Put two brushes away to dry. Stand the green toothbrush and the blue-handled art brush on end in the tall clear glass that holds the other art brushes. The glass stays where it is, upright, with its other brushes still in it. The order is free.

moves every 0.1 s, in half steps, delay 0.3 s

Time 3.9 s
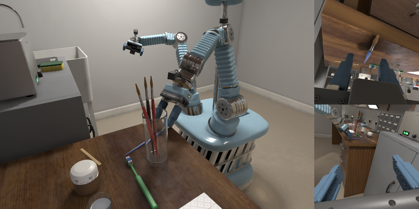C526 R458560559502507400407463496094e535559633 L496592399450570450571500430050e569536494

hold
L504494500
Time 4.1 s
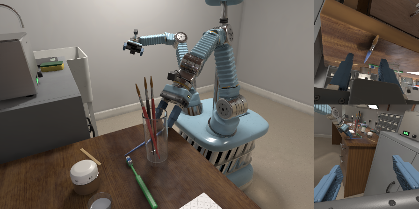C526 R458560559502507400407463496094e535559633 L496591399450570450571500429050e569536495

hold
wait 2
L501498497500500500477
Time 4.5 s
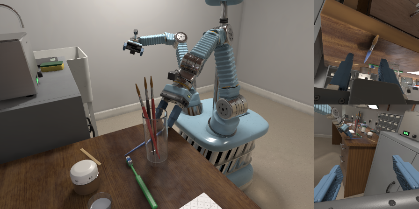C526 R458560559502507400407463496094e535559633 L496591399450570450571500429050e569536495

L500500496
L499504494
L499506494
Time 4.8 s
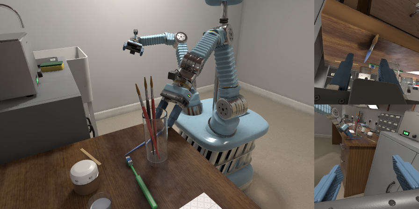C526 R458560559502507400407463496094e535559633 L496591399450570450571500429050e569536495

L498508494
L498508494
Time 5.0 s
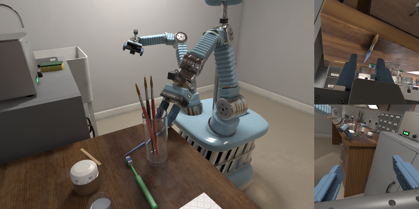C526 R458560559502507400407463496094e535559633 L496592399450570450571500429027e568536494

L499508492
L499508494
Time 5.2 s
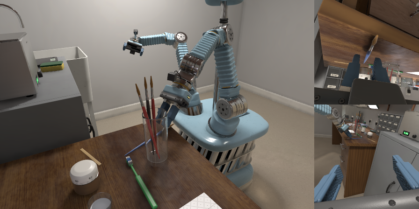C526 R458560559502507400407463496094e535559633 L496592398450570450571500429027e568536493

L501508497
L502508499
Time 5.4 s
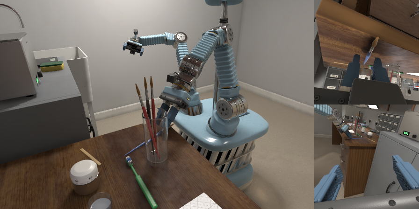C526 R458560559502507400407463496094e535559633 L495593398450570450571500429027e568536492

L502508499
L502508499500498500500
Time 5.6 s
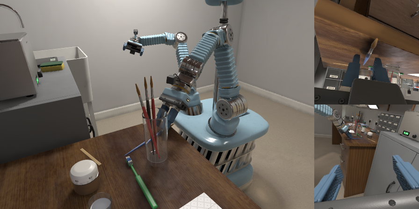C526 R458560559502507400407463496094e535559633 L495595397450570450571500429027e568536492

L502508499
L502508499
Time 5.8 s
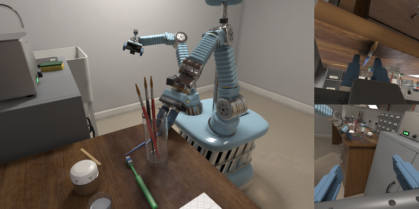C526 R458560559502507400407463496094e535559633 L495596397450570450571500429027e568536491

L502510499
L502498499
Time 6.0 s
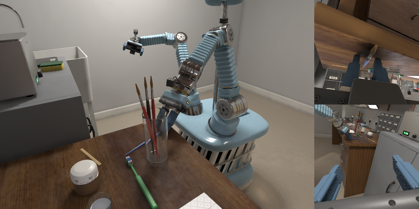C526 R458560559502507400407463496094e535559633 L495597397451571449571500430027e567536491

hold
hold
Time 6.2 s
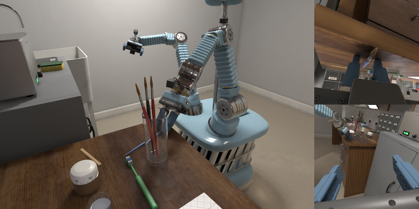C526 R458560559502507400407463496094e535559633 L495597397450570449571500430027e567536491

hold
hold
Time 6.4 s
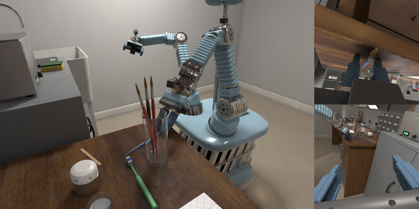C526 R458560559502507400407463496094e535559633 L495597397450570449571500430027e567536491

hold
L502498499500500500473
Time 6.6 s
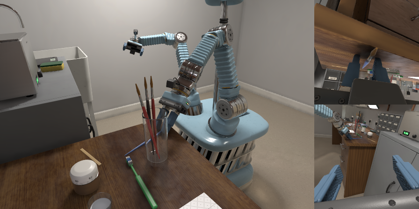C526 R458560559502507400407463496094e535559633 L495597397451570449571500430027e567536491

hold
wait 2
L503494501
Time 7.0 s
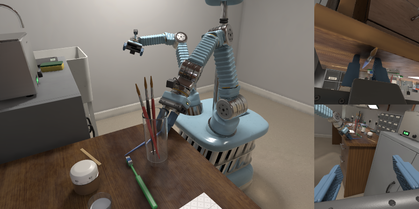C526 R458560559502507400407463496094e535559633 L495597397451570449571500430016e567536491

L505484502
L507468506
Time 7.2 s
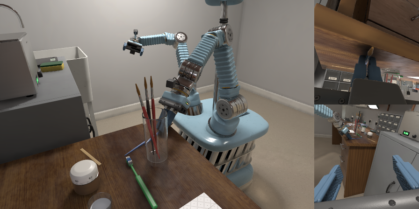C526 R458560559502507400407463496094e535559633 L495597397451570449572499430006e567536491

L510450509
L511438510
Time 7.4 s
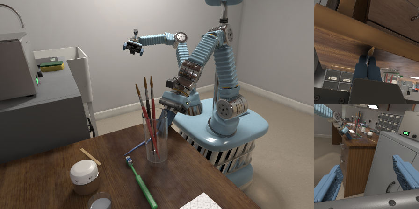C526 R458560559502507400407463496094e535559633 L495597397451571449571500430006e567536492

L510446509
L509462505
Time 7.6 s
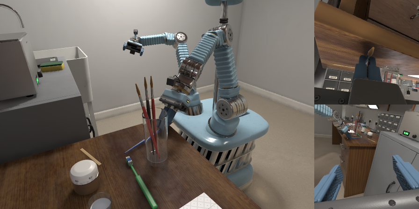C526 R458560559502507400407463496094e535559633 L496593398451571449571500430006e568537494

L507480501
hold
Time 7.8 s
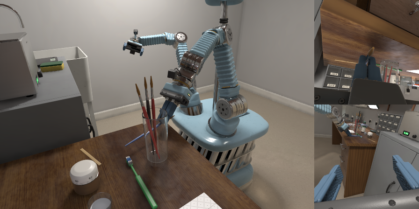C526 R458560559502507400407463496094e535559633 L497587399451570449571500430006e568537497

hold
L502498499
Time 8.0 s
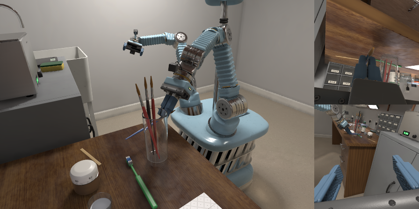C526 R458560559502507400407463496094e535559633 L497584400451571449572500430006e568537498

hold
L502496499500502500500
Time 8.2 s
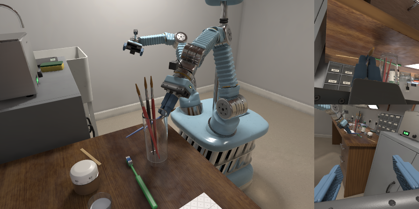C526 R458560559502507400407463496094e535559633 L497583400451571449571500430006e568537497

L504494498497504499500
L505490496493506494500
L508484494489510490500
L509478492485516485500
